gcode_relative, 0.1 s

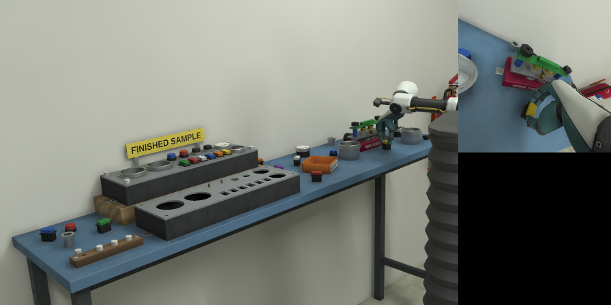R 457 -555 45, 0 0 -100, 73 -69 0, 27, tips 15 27 124, 23 68 125, 7 69 125, -10 41 58, -21 41 53. Base. Camera -180 1424 535, 56 -79 -24, -83 -56 -6

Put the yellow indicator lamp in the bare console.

G91 G1 X2.5 Y11.3 Z13.1 A0.0 B0.0 C-0.7 S12.3
M100 (ring) 0.0 0.8 -1.0
